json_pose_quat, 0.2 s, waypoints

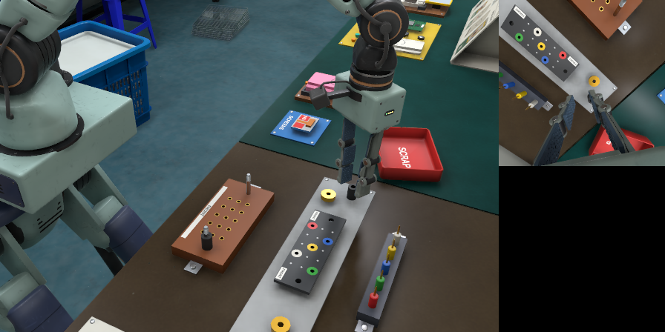R 522 212 69, 0 -1 -100, -86 51 -1, 33. Camera 684 -484 613, -37 71 -60, 88 47 0
{"arm": {"position": [0.522, 0.212, 0.069], "rotation": [0.004, 0.493, -0.870, 0.006], "gripper": 0.033}}

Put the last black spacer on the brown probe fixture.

{"arm": {"position": [0.520, 0.216, 0.069], "rotation": [0.001, 0.424, -0.906, 0.005]}}
